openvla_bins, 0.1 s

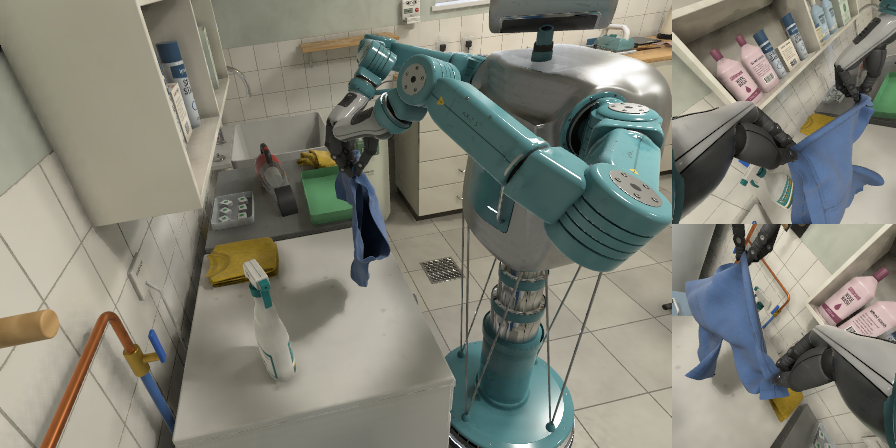R 19 -162 944, -1 88 47, -79 28 -54, 0, tips 13 41 125, 22 50 126, 6 53 125. L 32 -103 743, -2 67 74, 95 25 -20, 0, tips 15 -39 125, 22 -50 125, 7 -49 126. Base. Camera 1555, -10 -84 -53

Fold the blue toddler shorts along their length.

119 129 130 127 128 129 0 128 128 128 128 128 128 128 128 128 118 128 130 127 127 129 0 128 128 128 128 128 128 128 128 128 128 128 128
